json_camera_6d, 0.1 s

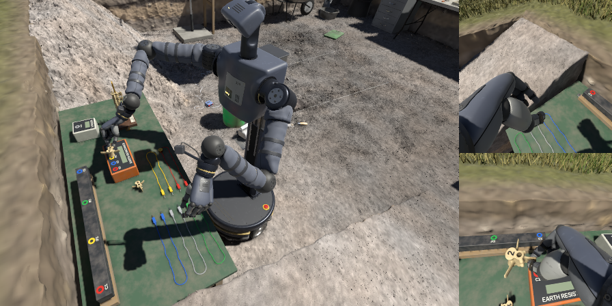R -544 -38 1152, -1 96 27, -100 1 -7, 0, tips 15 39 124, 16 54 125, 6 45 63, -10 43 56, -22 41 51. L -145 180 793, -54 64 55, -21 -73 65, 8, tips 15 -30 124, 16 -63 125, 6 -44 74, -10 -40 66, -21 -39 60. Base. Camera 1831, 4 -69 -72
{"right": {"position": [-0.544, -0.038, 1.152], "rotation": [0.073, 0.266, -0.961, -0.997, 0.012, -0.073], "gripper": 0.000, "thumb": [0.015, 0.039, 0.124], "index": [0.016, 0.054, 0.125], "middle": [0.006, 0.045, 0.063], "ring": [-0.010, 0.043, 0.056], "little": [-0.022, 0.041, 0.051]}, "left": {"position": [-0.145, 0.180, 0.793], "rotation": [-0.818, -0.231, -0.526, -0.209, -0.733, 0.648], "gripper": 0.008, "thumb": [0.015, -0.030, 0.124], "index": [0.016, -0.063, 0.125], "middle": [0.006, -0.044, 0.074], "ring": [-0.010, -0.040, 0.066], "little": [-0.021, -0.039, 0.060]}, "base": [0.000, 0.000, 0.000]}

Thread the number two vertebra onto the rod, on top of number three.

{"right": {"position": [-0.557, -0.094, 1.172], "rotation": [-0.061, 0.261, -0.963, -0.994, -0.102, 0.036], "gripper": 0.000, "thumb": [0.018, 0.052, 0.119], "index": [0.018, 0.040, 0.120], "middle": [0.006, 0.045, 0.063], "ring": [-0.011, 0.042, 0.056], "little": [-0.021, 0.041, 0.052]}, "left": {"position": [-0.145, 0.180, 0.793], "rotation": [-0.819, -0.231, -0.526, -0.210, -0.732, 0.648], "gripper": 0.008, "thumb": [0.015, -0.031, 0.124], "index": [0.015, -0.063, 0.125], "middle": [0.006, -0.044, 0.074], "ring": [-0.010, -0.041, 0.066], "little": [-0.021, -0.039, 0.059]}, "base": [0.000, 0.000, 0.000]}
